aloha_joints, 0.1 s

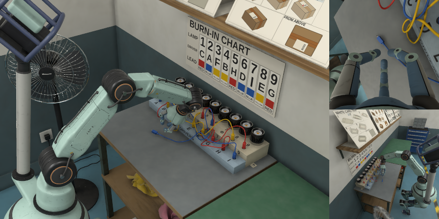R joints 10 27 82 35 77 40, 507 47 78, -14 55 -82, 41 -72 -56, 20, tips 0 -18 147, 16 9 147, -16 9 147. Torso joints 119. Base. Camera -354 -1086 1161, 49 65 -57, 80 -60 0
[0.171, 0.478, 1.425, 0.603, 1.350, 0.697, 0.14, 0.000, -0.018, 0.147, 0.016, 0.009, 0.147, -0.016, 0.009, 0.147, 0.119, 0.000, 0.000, 0.000]

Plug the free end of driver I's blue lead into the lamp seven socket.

[0.167, 0.512, 1.439, 0.672, 1.369, 0.796, 0.14, 0.000, -0.017, 0.146, 0.016, 0.009, 0.147, -0.016, 0.009, 0.147, 0.119, 0.000, 0.000, 0.000]
